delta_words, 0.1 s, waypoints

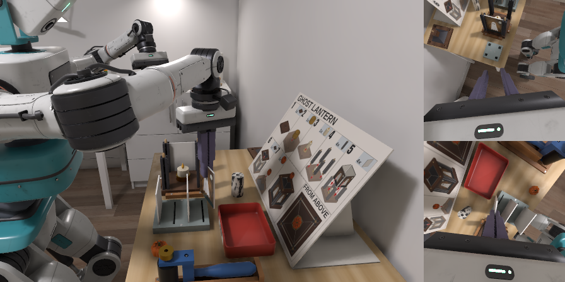R -14 342 603, 0 100 0, -91 0 -42, 2. L -201 264 1021, 22 91 -35, -85 0 -52, 36. Camera 469, 0 40 92, 100 0 0

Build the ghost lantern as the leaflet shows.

R right 6 up 21 away 14 ccw 18 close 2 L right 1 near 1 tipaway 0
